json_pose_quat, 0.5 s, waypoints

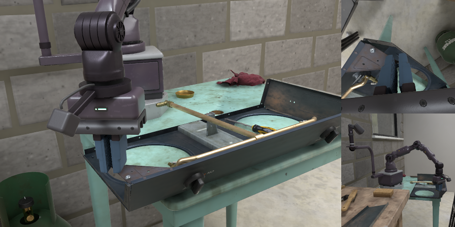R 511 -44 91, 0 0 -100, -31 -95 0, 7. Camera 960 -32 307, -93 16 -32, 18 98 -4
{"arm": {"position": [0.511, -0.044, 0.091], "rotation": [0.002, 0.988, -0.156, 0.000], "gripper": 0.007}}

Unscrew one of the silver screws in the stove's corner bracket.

{"arm": {"rotation": [0.001, 0.937, 0.349, 0.001], "gripper": 0.004}}
